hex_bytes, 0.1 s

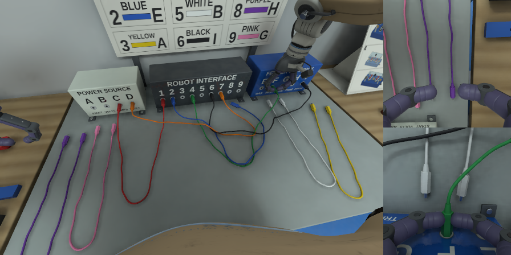R 329 374 460, 0 100 0, -98 0 -18, 5, tips 0 -11 130, 0 11 131. L -390 289 172, 0 100 0, -98 0 -17, 23, tips 0 20 131, 0 -19 131. Base. Camera 415, 0 80 60, 100 0 0

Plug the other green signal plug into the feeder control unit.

7FC7FE802800800800F618007CB80D80083F80D800800800800800800D1F800800800800800800800800800
